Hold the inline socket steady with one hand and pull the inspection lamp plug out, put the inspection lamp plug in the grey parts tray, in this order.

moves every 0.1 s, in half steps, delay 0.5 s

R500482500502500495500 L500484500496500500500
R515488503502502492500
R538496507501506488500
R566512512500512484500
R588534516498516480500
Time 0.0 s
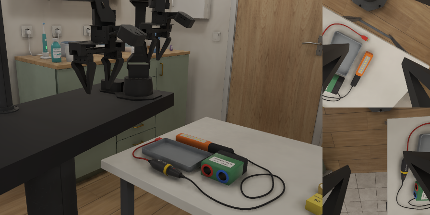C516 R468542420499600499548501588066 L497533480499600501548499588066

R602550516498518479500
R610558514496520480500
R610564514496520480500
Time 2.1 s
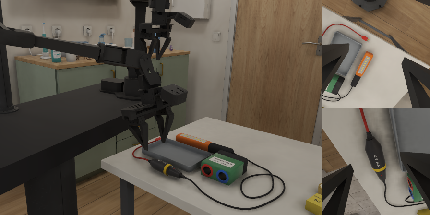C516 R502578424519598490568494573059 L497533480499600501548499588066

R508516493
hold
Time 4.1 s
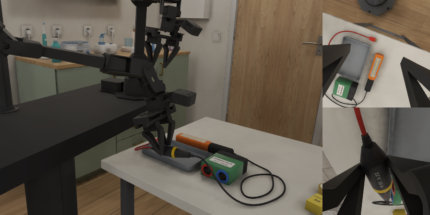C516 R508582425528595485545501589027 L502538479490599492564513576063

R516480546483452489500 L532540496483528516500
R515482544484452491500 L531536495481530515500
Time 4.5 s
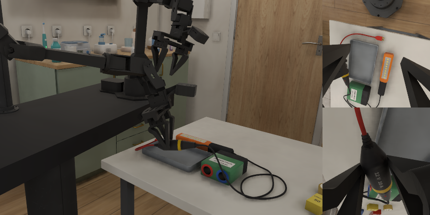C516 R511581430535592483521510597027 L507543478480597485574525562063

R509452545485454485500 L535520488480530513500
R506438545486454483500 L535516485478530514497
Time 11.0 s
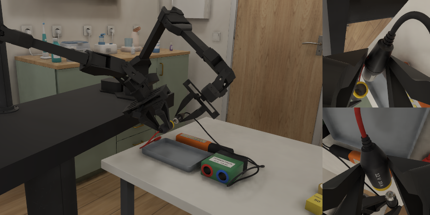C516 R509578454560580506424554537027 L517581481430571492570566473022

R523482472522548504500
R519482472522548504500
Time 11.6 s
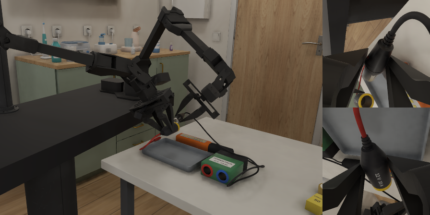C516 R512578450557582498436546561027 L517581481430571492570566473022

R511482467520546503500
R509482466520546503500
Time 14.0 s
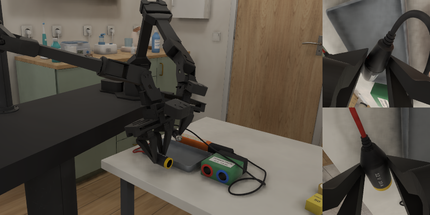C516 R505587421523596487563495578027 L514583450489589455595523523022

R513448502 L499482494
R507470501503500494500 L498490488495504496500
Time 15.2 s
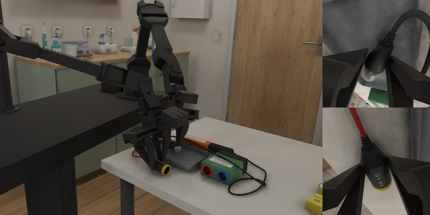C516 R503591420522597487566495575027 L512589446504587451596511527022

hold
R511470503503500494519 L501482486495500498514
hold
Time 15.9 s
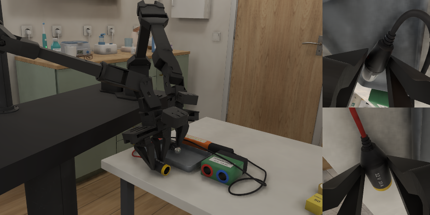C516 R503591420522597487566495575027 L512590446504587451596511527025

R512404501505500488500 L496402484487502498503
R511362499506500486500 L496364488486504499500
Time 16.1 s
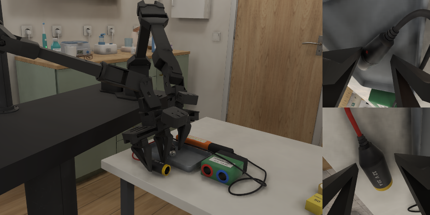C516 R503591420522597487567495574046 L512590446504587450596511527036

R511320499507500480509 L496330493485502497509
R488314495 L496328514
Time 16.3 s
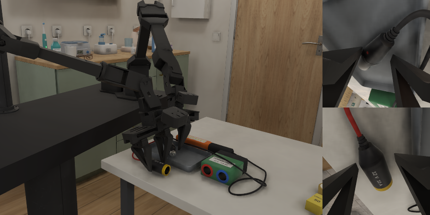C516 R503591420522597487567495574046 L512590446504587450596511527036

R459334488506500486507 L492342541489500497511
R434356483 L487360564
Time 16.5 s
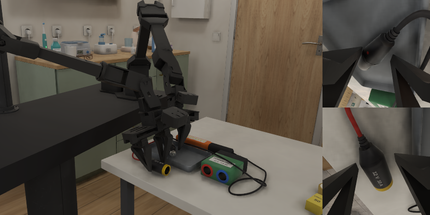C516 R503591420521597487566496575046 L512590446504587451596511527039

R422370481503500494504 L484378579493498499507
R425382484 L485392578
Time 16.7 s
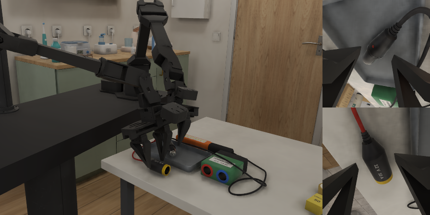C516 R502586420521597487566495575051 L511585446503587451596512526048

R435394485 L490402569
R454416491 L494422548
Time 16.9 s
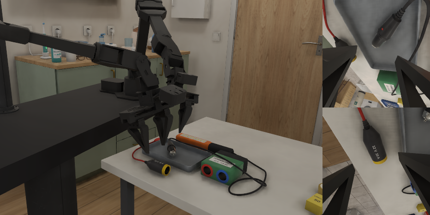C516 R502575420524596488566493575062 L511575447503586449596512526059

L499440528
hold
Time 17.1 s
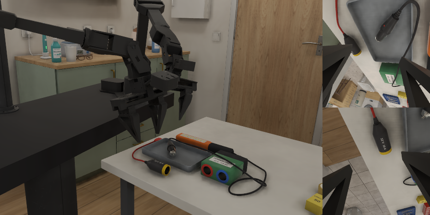C516 R496569418524596488566493575066 L509567453503586449596512525066

hold
hold
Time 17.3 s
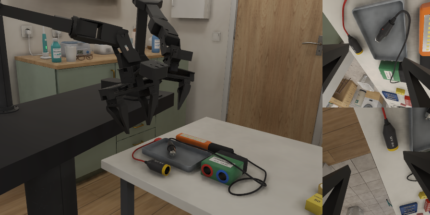C516 R490563416523596488566494575066 L508561459503586449596512526066

hold
hold
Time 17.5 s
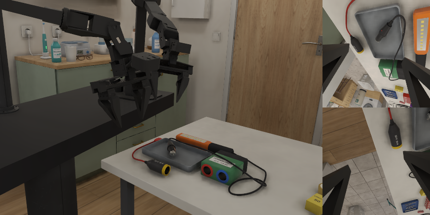C516 R487559415523596488566493574066 L507558462503586449596512526066

hold
hold
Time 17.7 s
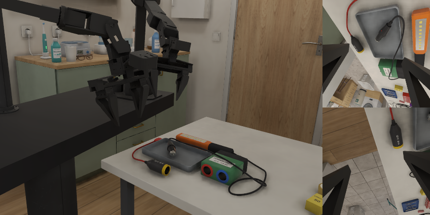C516 R486559415523596488566493575066 L507557463503586449596512526066

hold
hold
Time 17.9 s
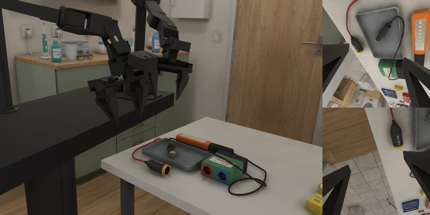C516 R486559415523596488566494575066 L507557463503586449596512526066

hold
hold
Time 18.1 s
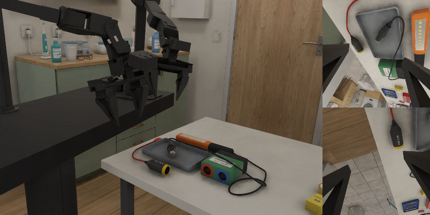C516 R486559415523596488566494575066 L507557463503586449596512526066

hold
hold
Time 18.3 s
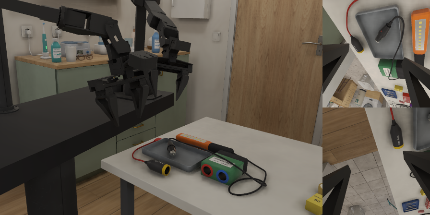C516 R486559415523596488566494575066 L507557463503586449596512526066

hold
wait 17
R499456503
done
